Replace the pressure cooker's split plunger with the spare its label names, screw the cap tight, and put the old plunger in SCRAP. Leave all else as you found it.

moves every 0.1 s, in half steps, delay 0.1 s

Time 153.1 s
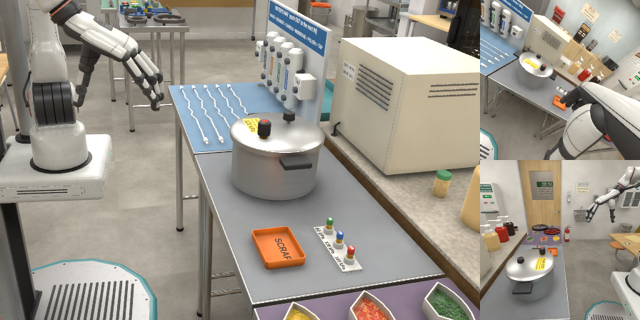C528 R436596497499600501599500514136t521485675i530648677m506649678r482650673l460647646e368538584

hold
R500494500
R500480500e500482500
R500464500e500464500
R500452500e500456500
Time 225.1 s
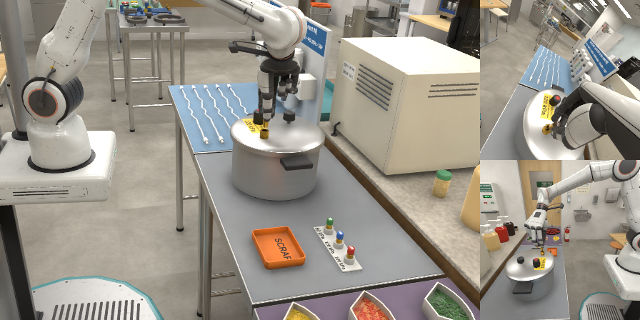C528 R523621554500600500507500600006t521551676i534579679m509576677r486558583l470558575e427528530

R550486516i498491497r500502498
R570494522r500502498l500501499
R576500523
R574506523r499502499
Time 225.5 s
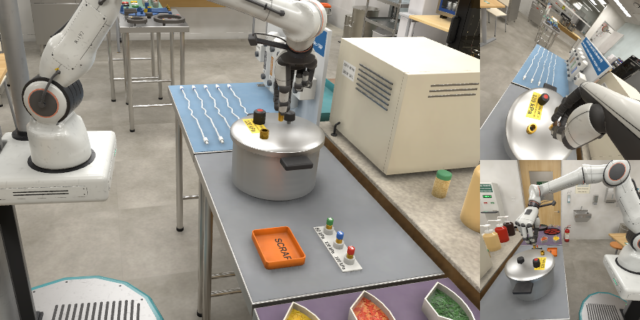C528 R538619558498600500507501600005t521551676i534579679m509576677r486560580l469560572e440536531

R557518519
R539532512
R520540506
R509544502
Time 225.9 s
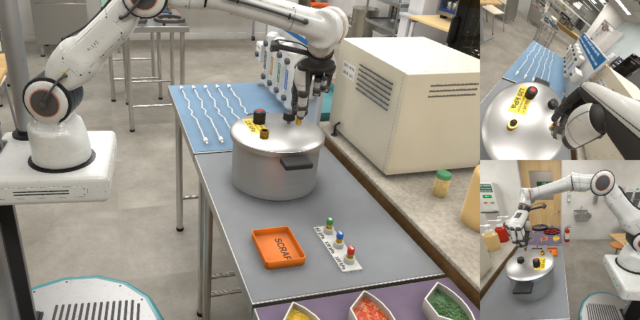C528 R548625561498600500507501600005t521551676i534579679m509576677r485561580l469560572e449544531

R502534500
R498522498t502509497i498492497m500498499
Rt502510497i498491497
R498502498t502507498i498493497m500499500
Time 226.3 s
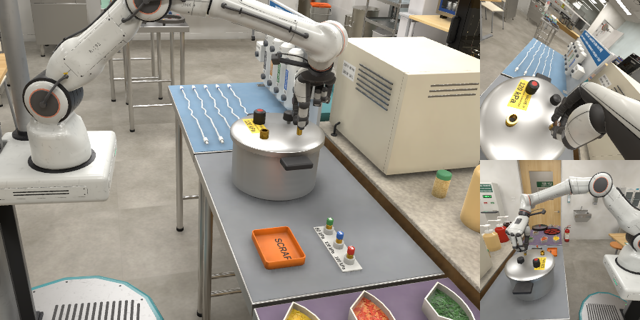C528 R548631561499600500507500600005t521551676i534579679m509576677r485561580l469560572e450545531

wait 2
Rt502509497i498492497
Rt502510497i498491497m500498499
Rt501508498i498493498
Rt500502500i499498500m500499500
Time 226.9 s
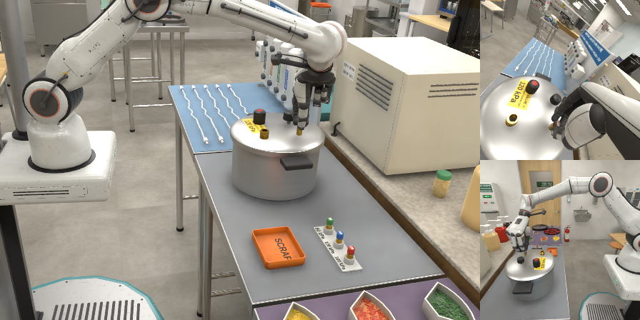C528 R548631561499600500507500600006t521551676i534579679m509576677r485561580l469560572e450545531

R498498498t500499500i500501500m500501500
Rt500499500i500501500m500502500
Rt500498500i500502499m500503500
Rt500498500i500502500m500503501
Rt500494500i500507500m500508501r500499502l500499502
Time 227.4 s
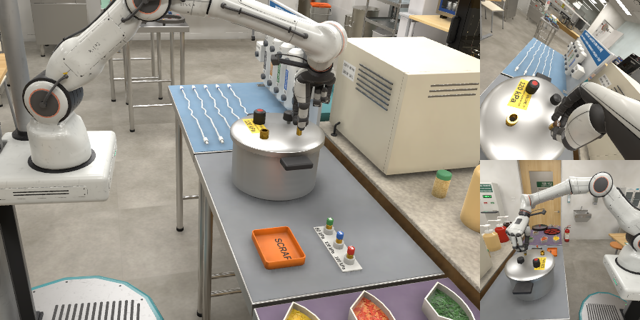C528 R548631561499600500507500600010t521549676i534582678m509579678r485561580l469560572e450545531

Rt500489500i500512500m500515500r500498506l500500504
Rt501485500i500515499m500518499r500498505l500498505
Rt501483500i500516499m500518500r500498509l502497508
Rt500489500l502496505
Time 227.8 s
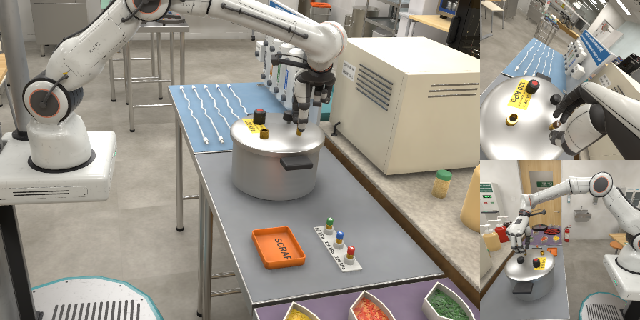C528 R548631561499600500507500600039t521536676i534596678m509596677r486559585l468558577e450545531

Rt500496500r500499507l501499503
Rr500500503l500500503
Rr500500502
Rr500500501
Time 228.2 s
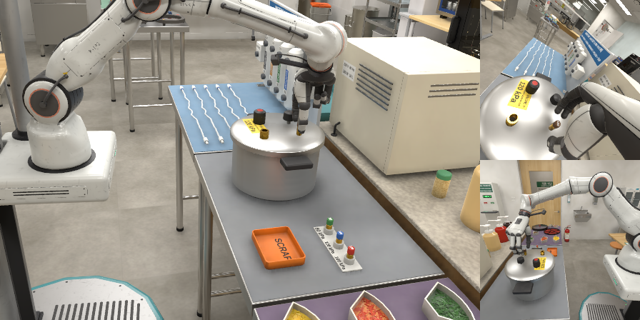C528 R548631561499600500507500600054t521529676i534604678m509604678r486557593l469556583e450545531

hold
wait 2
R498494500
R498478500
R498462498
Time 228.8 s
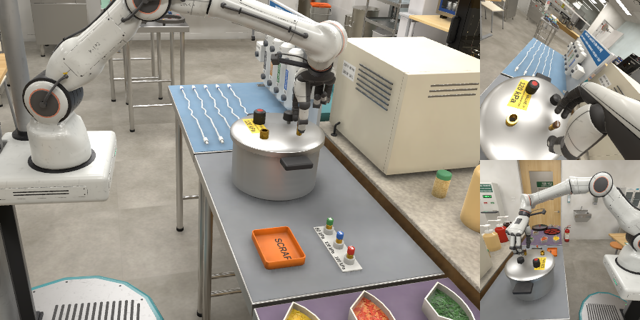C528 R548630561499600500507500600054t521529676i534604678m509604678r486557594l469556584e450545531

R498450492500502500500
R501450485500504500500
R508462470500508500500
R512478450500512500500
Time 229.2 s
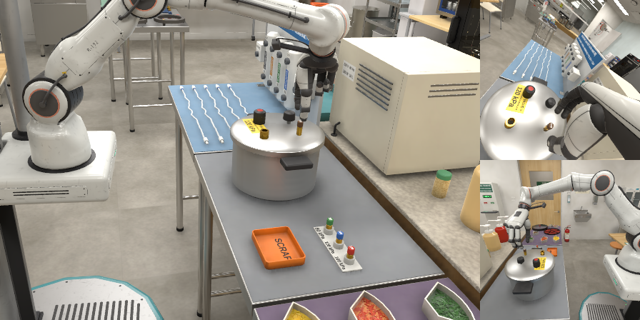C528 R549619558499600500511500599054t521529676i534604678m509604678r486557594l469556584e448544530

R519488426500520500500
R522492410500524500500
R524498409500524500500
R521508416500522500500
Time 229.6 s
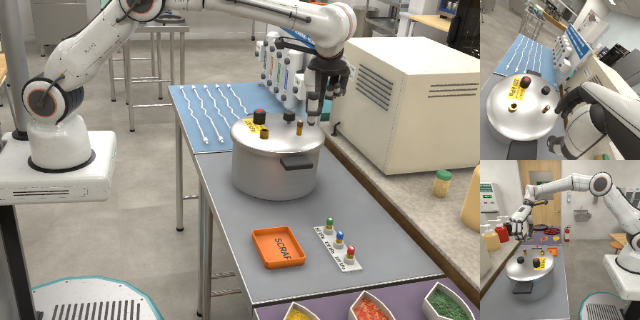C528 R554618540499600500527500596054t521529676i534604678m509604678r486557594l469556584e449545523

R520522420500522500500
R521534418498522498500
R523550415498524498500
R523564415500524498500
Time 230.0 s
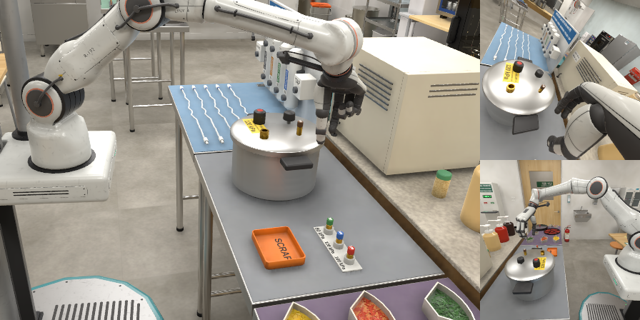C528 R559626522498600500543500590054t521529676i534604678m509604678r486557594l469556584e451549516

R521572416500522498500
R521578418498522498500
R521584424498520498500
R520586428500520498500
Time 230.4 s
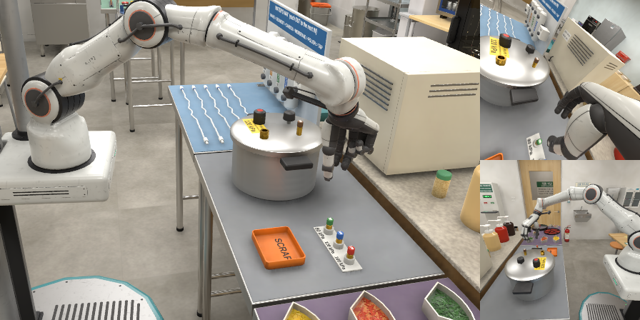C528 R564641506498600501556501583054t521529676i534604678m509604678r486557594l469556584e454555510

R518586431498520498500
R515578437497518497500
R512562452497514497500
R509542467497508497500
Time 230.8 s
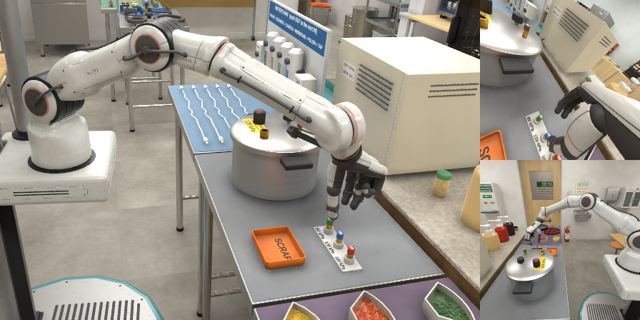C528 R568660490498600501568501573054t521529676i534604678m509604678r486557594l469556584e459567502

R505518485497504497500
hold
R498496502
hold
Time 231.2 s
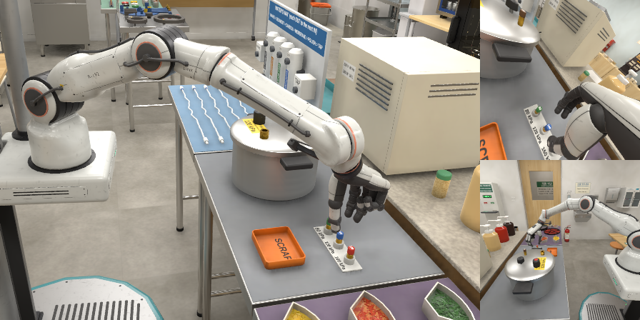C528 R569663488499600500569500572054t521529676i534604678m509604678r486557594l469556584e460568501

R498500502500500500500
R498498502
R497500503t500502500i500498500m500497500
R495512507t500505500i500496500m500495500
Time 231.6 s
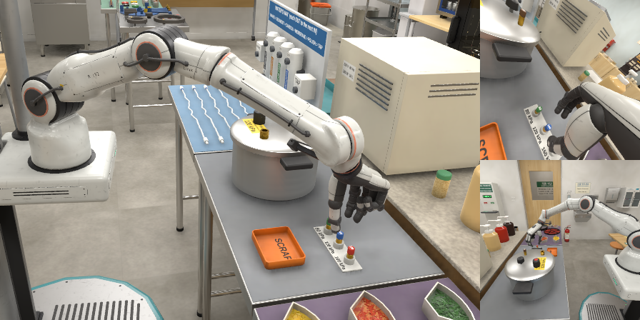C528 R569663488499600500570500572053t521529676i534604678m509604678r486557594l469556584e460568501

R496526509m500495500
R496536509t500504500i500496500m500495500
R497536505t500503500i500496500m500495500
R497530503t500503500m500495500
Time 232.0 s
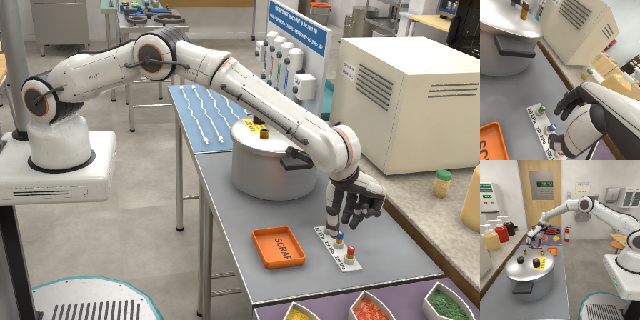C528 R568670489499600500569501572042t522534676i534598678m509597678r486557594l469556584e461570501

R498522500t500503500i500496500m500495500
R498510500t500504500i500496500m500495500
Rt500504500m500495500
Rt500504500i500496500m500495500
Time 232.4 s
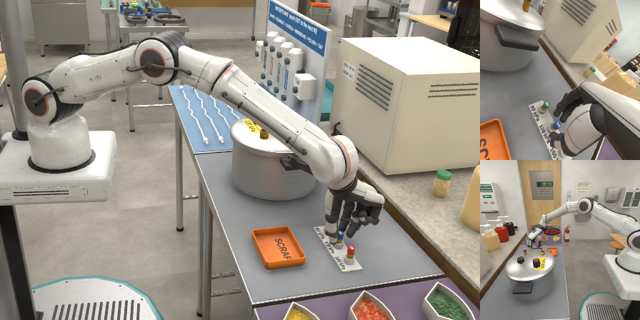C528 R568674489499600500569500572032t522539676i534594678m509590678r486557594l469556584e461572501

Rt499504500i500496500m500495500
Rt499504500m500495500
Rt500504500i500496500m500495500
Rt500504500i500496500m500495500
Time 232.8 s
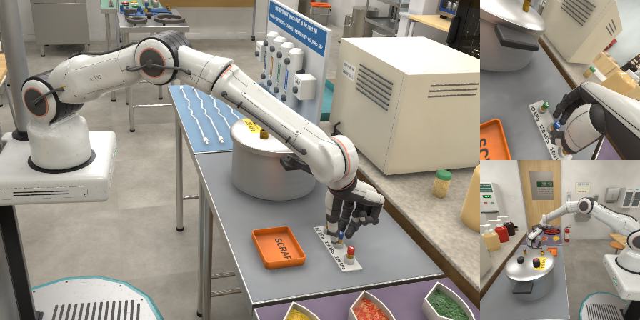C528 R568674489499600500569500572022t521544677i534589678m509584678r486557594l469556584e461571501

Rt500504500m500495500
Rt500504500i500496500m500494500
Rt500504500i500496500m500494499
Rt500504500i500496500m500494499
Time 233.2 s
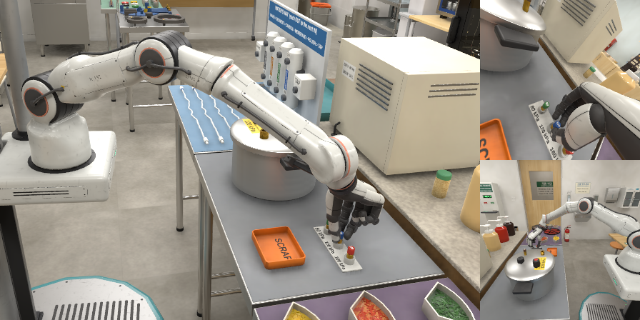C528 R568674489499600500569500572012t522548677i534584678m509577678r486557594l469556584e461571501

Rt500499500i499496500m500500499
Rt500499500i499496500m500501500
Ri500496500
Rt500503499i500501500
